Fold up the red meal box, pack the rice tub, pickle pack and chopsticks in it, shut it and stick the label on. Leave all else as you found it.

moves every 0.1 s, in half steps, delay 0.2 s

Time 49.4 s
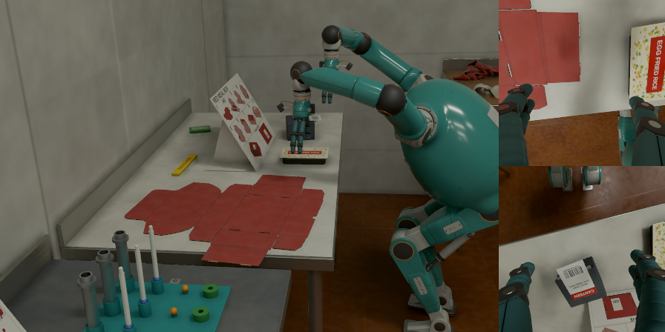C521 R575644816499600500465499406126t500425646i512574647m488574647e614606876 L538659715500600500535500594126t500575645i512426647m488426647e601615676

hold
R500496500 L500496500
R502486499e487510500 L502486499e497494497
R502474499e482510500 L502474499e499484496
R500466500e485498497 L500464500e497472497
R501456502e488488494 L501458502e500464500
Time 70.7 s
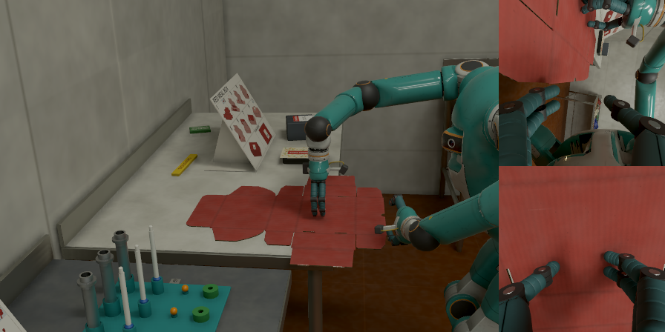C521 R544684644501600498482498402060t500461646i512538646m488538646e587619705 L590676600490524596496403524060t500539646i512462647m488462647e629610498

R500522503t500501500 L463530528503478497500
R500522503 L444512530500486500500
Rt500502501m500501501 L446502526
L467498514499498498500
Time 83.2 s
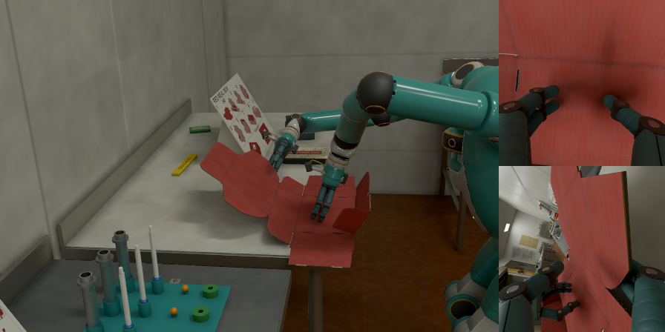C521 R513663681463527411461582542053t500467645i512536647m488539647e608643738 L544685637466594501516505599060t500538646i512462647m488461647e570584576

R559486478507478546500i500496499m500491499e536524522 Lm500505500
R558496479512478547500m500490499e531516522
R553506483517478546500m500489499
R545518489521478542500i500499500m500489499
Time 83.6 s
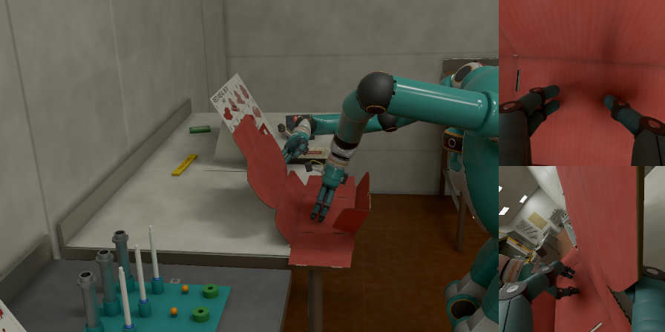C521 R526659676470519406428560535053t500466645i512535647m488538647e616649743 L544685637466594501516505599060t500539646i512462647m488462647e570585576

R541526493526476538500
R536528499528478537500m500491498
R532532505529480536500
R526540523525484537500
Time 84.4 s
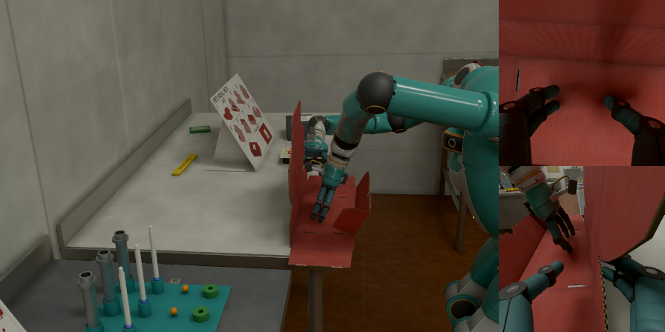C521 R541670679479535409402494521049t500466645i512534646m488531646e625653749 L544685637466594501516505599060t500539646i512462647m488462647e570585576

R493534467505528535500i500497500m500498500e552540497 Lm500505500
R492528452508526522500
R491528451509516511500i500494500m500501501
R493532467507508505500i500493499
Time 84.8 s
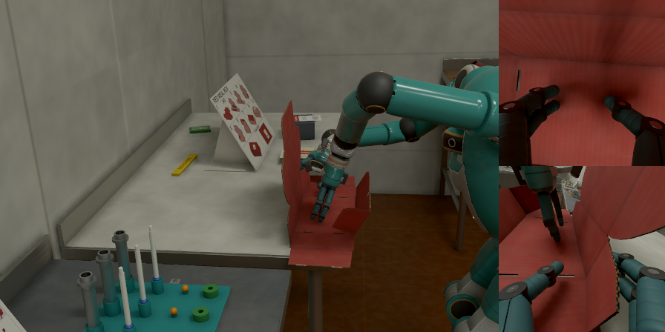C521 R541678677457528414412467534049t500466645i512537647m488528646e636662749 L544685637466594500516506599061t500539645i512462647m488462647e570585577

R497536484i500492499m500501500 Lt500503501
R501532494m500501500
Ri500492499 Lm500504500
Ri500491499m500502500 Lt500503502
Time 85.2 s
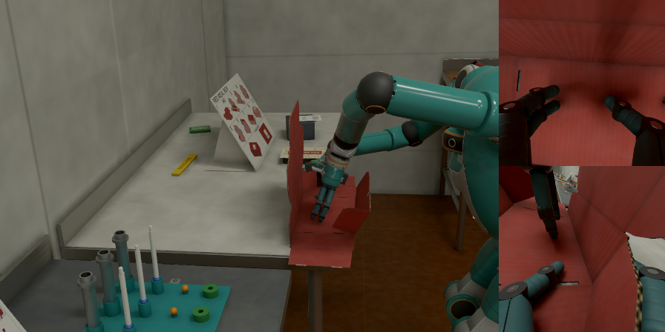C521 R540683672451529418415462537049t500467645i512536647m488530646e638665746 L544685637465594500516506599061t500540645i512462647m488462647e570585577

Rt500497501i500490499
hold
R498522501502502496500t500496501i500489499m500501500
R497526500t500495501i500489499 L500516497
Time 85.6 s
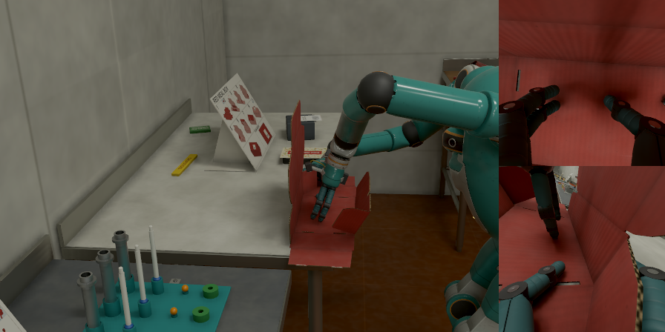C521 R540683671451529417415463537049t500468645i512536647m488532646e638666746 L544685637465594501516505599060t500539646i512462647m488462647e570585577

Ri500489499 L502480496
R498526501503500497500t500495501i500489499 L505430496m500503500
R500526500t500494501 L504398486506498498500t500500499m500498500e525436454
Ri500490498 L504404463513496494500t500498499m500497500e532442419
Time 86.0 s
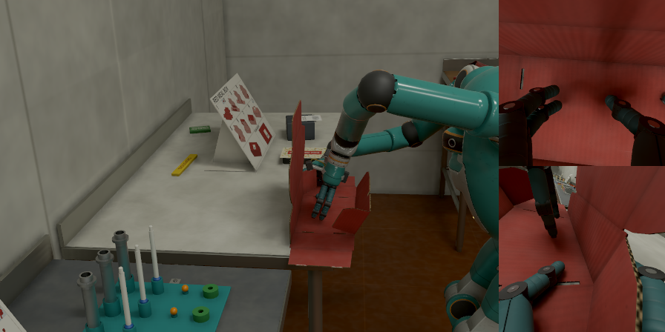C521 R540683672452529417414464537048t500468645i512534647m488533646e638666746 L545681636466594500516506599061t500542647i512462647m488465647e570584576

Rt500494501i500490498 L500428430527492489500t500497499e540470372
L497452399540488480500m500498500e557500327
L492462383549488478500
Rt500493502 L491470378549486478500m500499500
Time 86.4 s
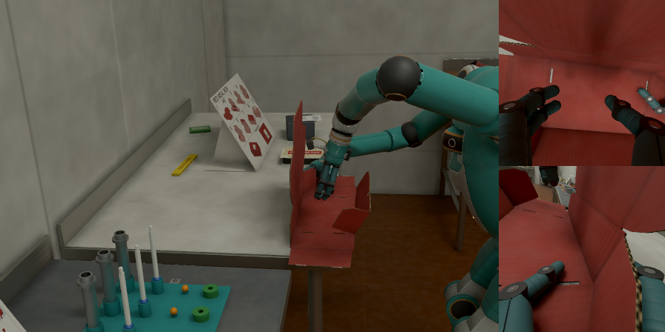C521 R540683672452528417414465537048t500468645i512533647m488533646e637666746 L545664628470595509512495599061t500540646i512462647m488463647e577573558

L484490382538474471500
L469508386525460461500
Rt500492501 L460524394517454455500
Rt500492501 L455532397515452455500e506520488
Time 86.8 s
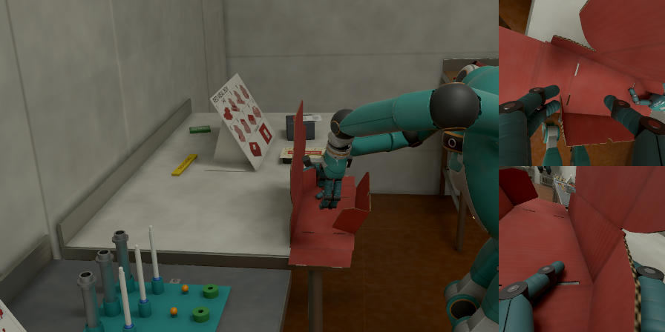C521 R540683672452529417414465537048t500468645i512533647m488533646e637666746 L543658600485591539489459591060t500539646i512462647m488463647e595580523

L444542425510462461500e473524514
Rt500491501i500491497 L427552464503474469500e439534545
L419560499498484476500e419542571
L420562519496490480500
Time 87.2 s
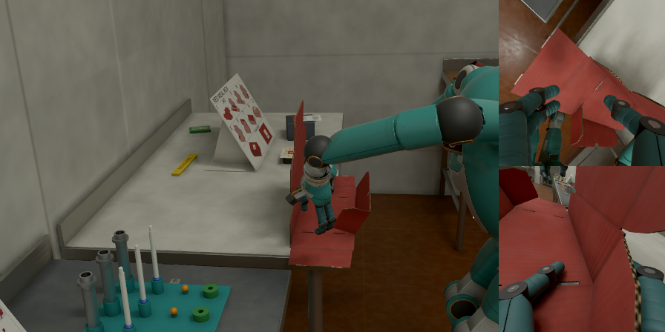C521 R540683672452529417414465537048t500467645i512533647m488533646e637666746 L532665581500589545450461577060t500539646i512462647m488462646e596586520

Ri500492498 L449544539496494488500
Rt500491501 L492528553
L520512553497502503500
Rt500491502 L537508542498506504500
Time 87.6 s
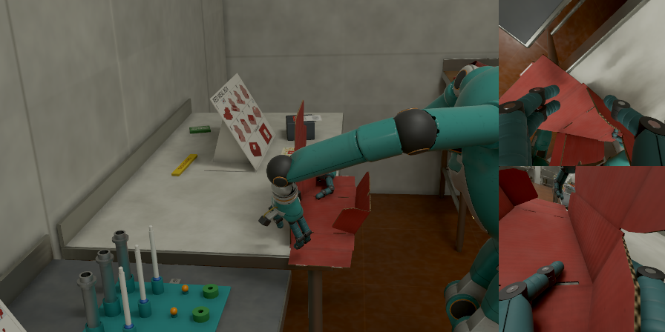C521 R539683672453529417414465537048t500467645i512532646m488533646e637666746 L520676587509590543440470574060t500539646i512462647m488462646e580595535

Rt500490502i500493499 L549506525500512510500
L559504509503518516500
L555504507503524526500
Ri500495499 L542506517502530534500
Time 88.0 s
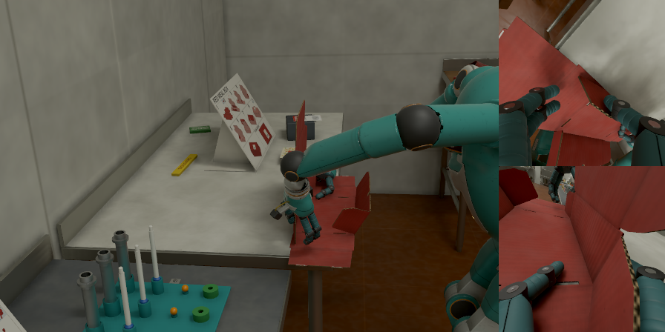C521 R539683672453529417414465537048t500467645i512531646m488533646e637666746 L529678595506590542447467578060t500539646i512462647m488462646e582593534

L529506533499534540500e515478487
Ri500496499 L519504539494534546500t500501499
Ri500497499 L508502538490532547500
Rt500491501 L501500536488530546500
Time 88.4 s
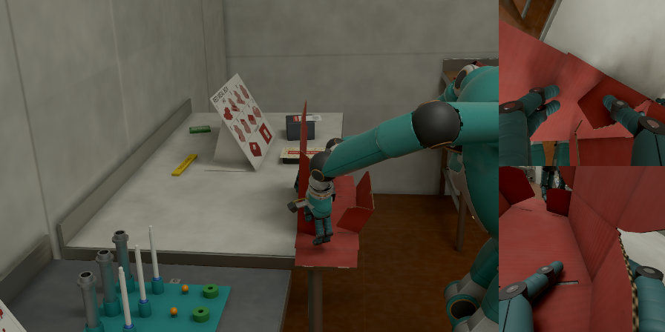C521 R540683671453529416414465536049t500466646i512530646m488533646e637665746 L537679598491590543475456586058t500538646i512462647m488462646e588589527

Ri500497500 L496498539486526543500t500506500
Ri500498500 L493498542482520538500t500507501e482488528
L487494544479512535500t500507501e476510525
Rt500492501 L475494551475498533500t500506501
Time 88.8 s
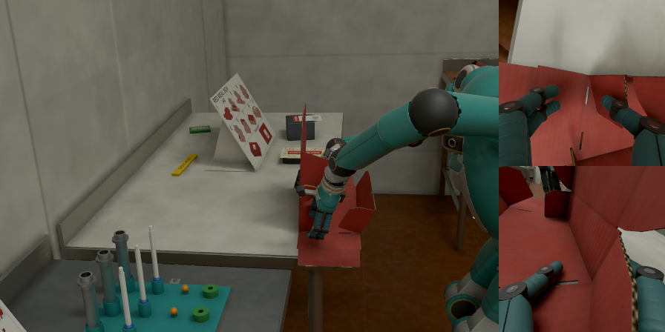C521 R540683672453529417414465537050t500465646i512532647m488533646e637665746 L537678605471587540507461592057t500536645i512462647m488462646e588584530

L468490552477488529500
R500528500t500493501 L478494533488490517500
hold
Rt500498500i500496499m500499500
